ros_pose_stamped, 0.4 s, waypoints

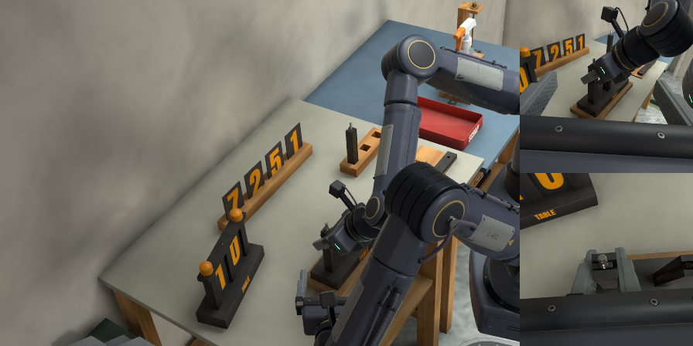R 470 149 119, 69 -18 -70, -25 -97 0, 19. L 373 334 240, 29 -95 -12, -96 -29 0, 110. Base. Camera 56 1143 1259, 36 -67 -65, -92 -37 -13
right_pose: {position: {x: 0.4701, y: 0.1495, z: 0.1192}, orientation: {x: 0.916, y: -0.116, z: 0.381, w: 0.048}}
right_gripper: {position: 0.0195}
left_pose: {position: {x: 0.3731, y: 0.3339, z: 0.2404}, orientation: {x: 0.602, y: -0.446, z: 0.534, w: 0.393}}
left_gripper: {position: 0.1100}
base: {forward: 0.0000, left: 0.0000, turn_left: 0.000}

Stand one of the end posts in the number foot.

right_pose: {position: {x: 0.4696, y: 0.1490, z: 0.1084}, orientation: {x: 0.917, y: -0.115, z: 0.378, w: 0.051}}
right_gripper: {position: 0.0002}
left_pose: {position: {x: 0.3731, y: 0.3340, z: 0.2403}, orientation: {x: 0.602, y: -0.446, z: 0.534, w: 0.393}}
base: {forward: -0.0001, left: -0.0002, turn_left: 0.000}
